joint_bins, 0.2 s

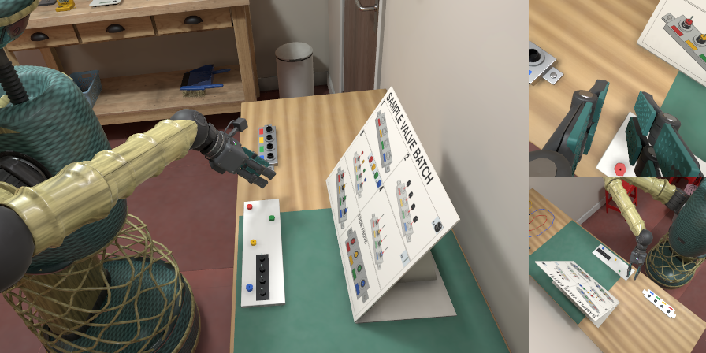R joints 129 42 64 133 73 53 71, 634 -19 86, 56 32 -77, 49 -87 -1, 31. Torso joints 419. Base. Camera 839 -838 766, -18 75 -64, 98 15 -10

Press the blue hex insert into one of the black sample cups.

133 146 120 132 129 132 123 71 128 128 128 128
